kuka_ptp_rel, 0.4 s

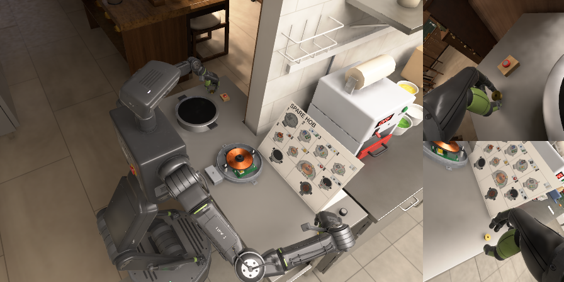R joints 20 67 0 75 95 -83 -58, 443 -513 120, 1 0 -100, 71 71 1, 38, tips 15 20 125, 24 74 125, 7 73 125, -10 40 66, -21 39 60. L joints 41 51 -30 61 73 -56 -26, 576 465 19, 0 0 -100, -96 27 0, 10, tips 15 -29 125, 15 -63 126, 7 -44 67, -10 -40 59, -21 -40 54. Torso joints 459. Base. Camera -174 -710 1205, 35 54 -76, 85 -52 2

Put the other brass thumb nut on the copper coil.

R: GRIP(38.6)
L: PTP_REL {A1 -1.71, A2 4.50, A3 0.14, A4 16.01, A5 -3.18, A6 -4.39, A7 13.12}
L: GRIP(0.0)
L: SET_middle({middle_x 0.1, middle_y -1.1, middle_z -2.1})
L: SET_ring({ring_x 0.1, ring_y -0.9, ring_z -1.9})
L: SET_little({little_x -0.4, little_y -0.7, little_z -1.1})
